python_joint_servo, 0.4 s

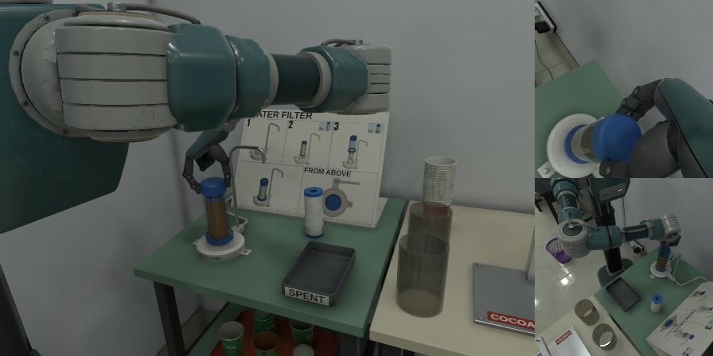R joints 82 13 -95 94 104 -64 -53, 406 139 170, 9 -10 -99, -60 79 -14, 51, tips 17 13 125, 24 78 125, 6 78 125, -10 43 56, -22 42 50. Torso joints 723. Camera -128 -504 499, 70 62 -37, 64 -76 -7
arm.servo_j([1.434, 0.230, -1.655, 1.638, 1.816, -1.121, -0.917])
arm.gripper.move(0.051)
arm.move_thumb(0.017, 0.013, 0.125)
arm.move_index(0.024, 0.078, 0.125)
arm.move_middle(0.006, 0.078, 0.125)
arm.move_ring(-0.010, 0.043, 0.056)
arm.move_little(-0.022, 0.042, 0.050)
torso.move(0.723)

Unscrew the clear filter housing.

arm.servo_j([1.428, 0.026, -1.641, 1.397, 1.931, -1.587, -1.819])
arm.gripper.move(0.036)
arm.move_thumb(0.018, 0.048, 0.115)
arm.move_index(0.022, 0.060, 0.122)
arm.move_middle(0.006, 0.061, 0.120)
arm.move_ring(-0.010, 0.044, 0.055)
arm.move_little(-0.021, 0.041, 0.051)
